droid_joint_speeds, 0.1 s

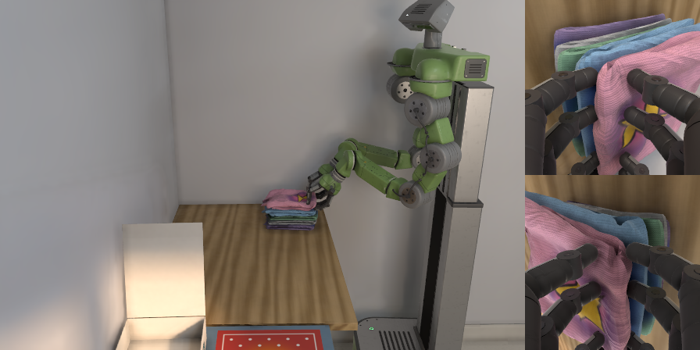R joints -1 -42 34 112 161 78 -22, 434 -182 115, 60 5 -79, -80 2 -61, 22, tips 18 -19 147, 18 19 147, -18 19 147, -18 -18 146. L joints -48 -24 39 91 4 -89 -109, 437 -69 115, 60 -14 -79, 80 -2 60, 22, tips 18 19 147, 18 -19 147, -18 -19 147, -18 19 147. Torso joints 788. Base. Camera 535 1842 910, 6 -94 -33, -100 -6 -1

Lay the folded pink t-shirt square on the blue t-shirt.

[0.01, -0.01, 0.01, 0.02, 0.00, 0.02, -0.02, 0.79, 0.000, 0.000, 0.000, 0.000, 0.000, 0.000, 0.000, 0.000, 0.000, 0.000, 0.000, 0.000, 0.00, 0.00, 0.00, 0.00, 0.00, 0.00, 0.00, 0.79, 0.000, 0.000, 0.000, 0.000, 0.000, 0.000, 0.000, -0.012, 0.000, 0.000, 0.000, 0.000, 0.000, 0.000, 0.000, 0.00]
